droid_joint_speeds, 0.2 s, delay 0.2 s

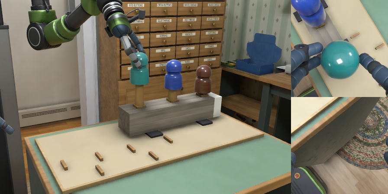R joints -11 4 91 48 -97 39, 515 -7 84, 39 43 -81, 80 -60 7, 126, tips 0 -75 146, 12 74 147, -12 74 147. L joints 25 -3 127 21 -80 114, 494 413 239, 27 42 -86, 83 -56 -2, 53, tips 0 37 145, 12 -32 146, -12 -34 147. Torso joints 770. Base. Camera 1310 -27 433, -83 47 -32, 49 87 2

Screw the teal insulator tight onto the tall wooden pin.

[0.00, -0.02, 0.03, 0.00, -0.01, 0.00, 0.00, 0.000, 0.000, 0.000, 0.000, 0.000, 0.000, 0.000, 0.000, 0.000, -0.11, 0.10, -0.11, -0.42, -0.14, 0.47, 0.62, 0.000, 0.023, 0.000, 0.000, -0.021, 0.005, 0.000, -0.018, 0.000, 0.000, 0.000, 0.000, 0.00]
